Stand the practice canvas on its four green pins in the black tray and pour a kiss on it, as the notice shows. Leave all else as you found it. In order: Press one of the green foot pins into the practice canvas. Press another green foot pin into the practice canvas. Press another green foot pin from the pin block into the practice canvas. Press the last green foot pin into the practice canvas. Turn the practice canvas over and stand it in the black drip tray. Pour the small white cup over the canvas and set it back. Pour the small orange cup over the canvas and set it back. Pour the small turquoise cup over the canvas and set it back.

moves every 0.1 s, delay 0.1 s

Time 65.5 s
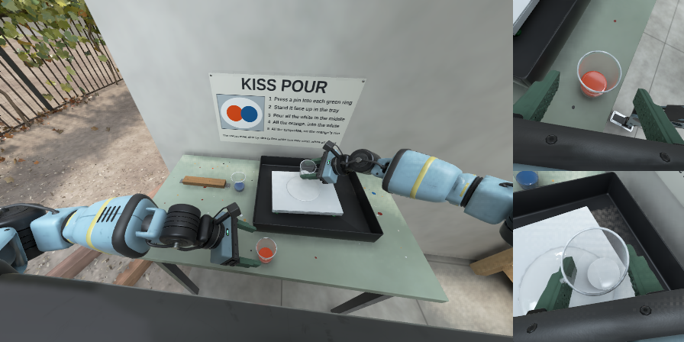C544 R548621369440564549542473587054e617560280 L500624299571569510514500401085e384581285 E506544

R496488468486512506500e511461494
R495490461486509506500e511466490
R493492452489501504500e515477484
R491498443493492502500e519491480
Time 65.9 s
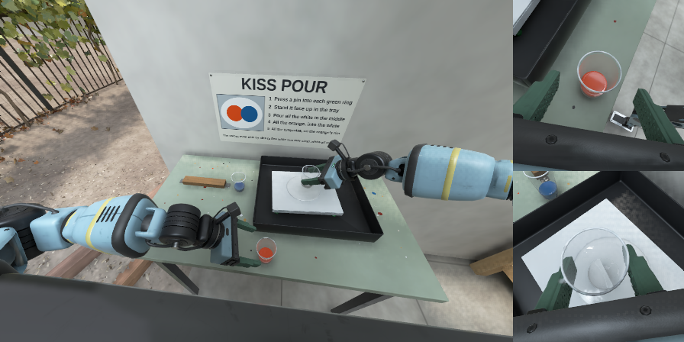C544 R545616349440568541552494585054e622545276 L500624299571569510514500401085e385581285 E506544

R490501437496486501500
R489500436498484500500
R489500436498483500500
R489501436498483500500
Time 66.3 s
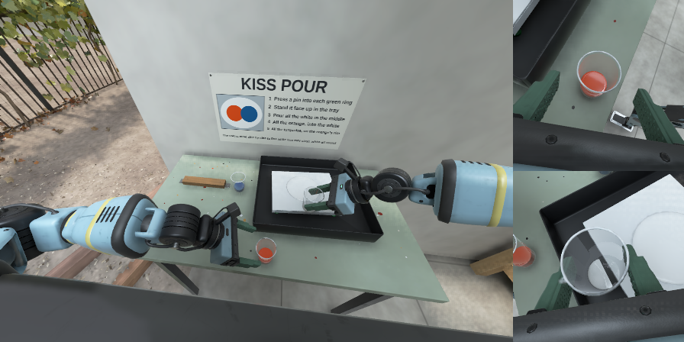C544 R541616324433569526534498594054e631544265 L500624299571569510514500401085e384581285 E506544

R490504437498483500500
R491509440498484500500
R493523456499489500500
R496538476500494500500
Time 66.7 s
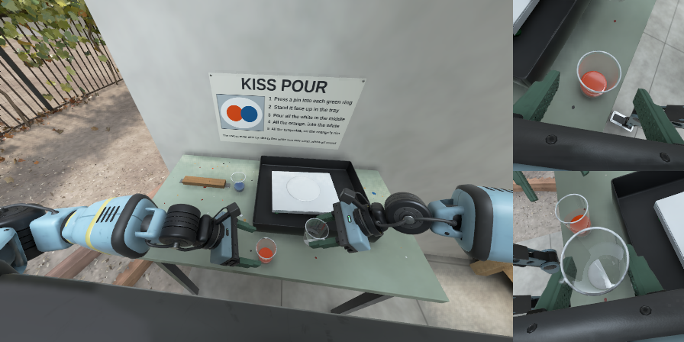C544 R537621300429570510513499599054e635548259 L500624299571569510514500401085e384581285 E506544

R498541490499497500500
R499536498
R500526501500499500500
R500519500501500500528
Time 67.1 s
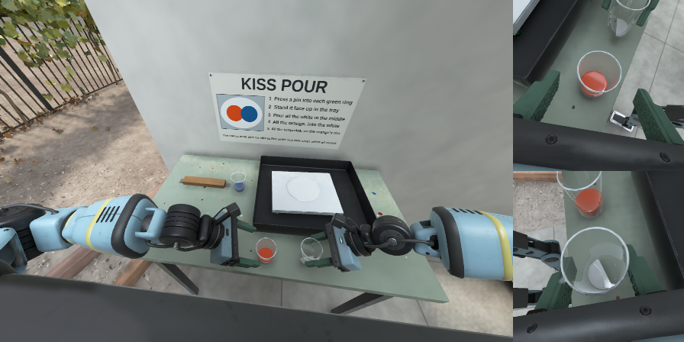C544 R537636297428570507510500599054e633557262 L500624299571569510514500401085e384581285 E506544

R500511500
R500504500500500500500
hold
hold
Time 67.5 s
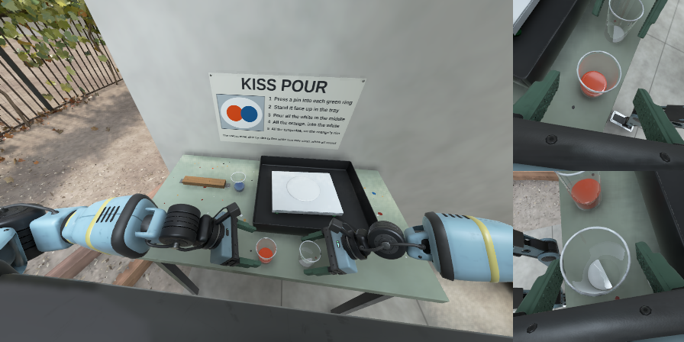C544 R537639297428569507510500599082e632558262 L500624299571569510514500401085e384581285 E506544

hold
R508491500 L505509500e506500505
R517480498 L511519501500500500497e512502509
R523469497 L517525502e518504513
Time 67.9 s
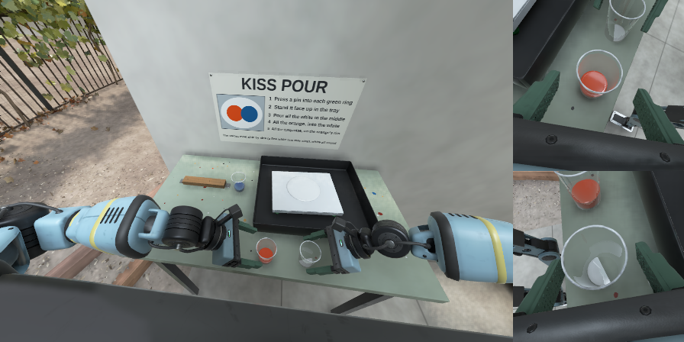C544 R540635297429570508510500599082e636556258 L503628299572569510514500401085e387581287 E506544

R525462497 L519527502e522504515
R525459497 L516522503500500501497e520503513
R523460497 L512514502e515504507
R518468497 L507507501500500500497e508503503
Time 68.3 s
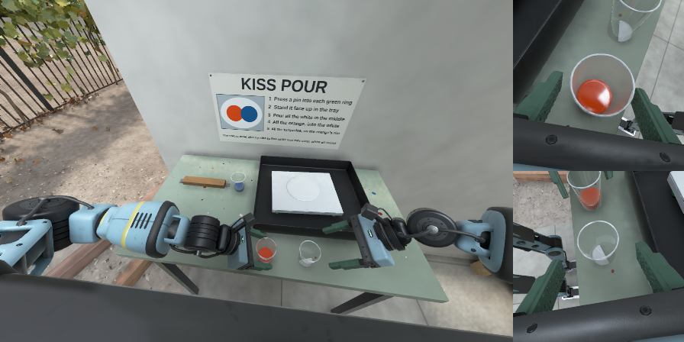C544 R552616296429570508511499599082e643551243 L510638301571570510514500401076e395583293 E506544

R512478498
R506489500 L500500500500500500497
hold
R500500500 L499500500500500500497
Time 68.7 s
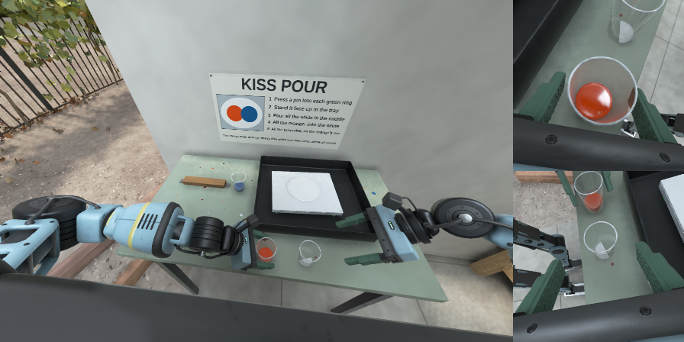C544 R555612295429570508510500599082e644549238 L510638301571570510514500401070e396584293 E506544

hold
L500500500500500500497
hold
L500500500500500500497
